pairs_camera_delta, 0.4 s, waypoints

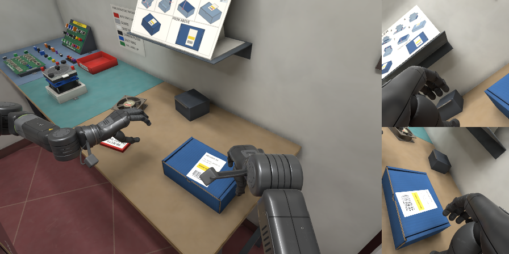R 114 126 596, 1 65 76, -6 -76 65, 65, tips 15 7 124, 21 87 126, 4 87 126, -13 87 122, -28 90 109. L -159 12 759, 58 24 78, -53 84 13, 50, tips 15 -14 124, 21 -79 125, 4 -79 125, -12 -80 121, -28 -82 109. Base. Camera 643, -3 -77 -64

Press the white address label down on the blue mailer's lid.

R: position x=-48 y=-24 z=+81 rotation rx=-5.4 ry=+10.7 rz=+9.3 grip=+5 thumb thumb_x=+0 thumb_y=-3 thumb_z=+0 index index_x=+0 index_y=+2 index_z=+0 middle middle_x=+0 middle_y=+2 middle_z=+0 ring ring_x=+0 ring_y=+2 ring_z=+0 little little_x=+0 little_y=+1 little_z=+0 | L: position x=+0 y=+0 z=+1 rotation rx=-0.1 ry=+0.1 rz=+0.0 grip=-1 thumb thumb_x=+0 thumb_y=+0 thumb_z=+0 index index_x=+0 index_y=+0 index_z=+0 middle middle_x=+0 middle_y=+0 middle_z=+0 ring ring_x=+0 ring_y=+0 ring_z=+0 little little_x=+0 little_y=+0 little_z=+0 | base forward=+0 left=+0 turn_left=+0.0
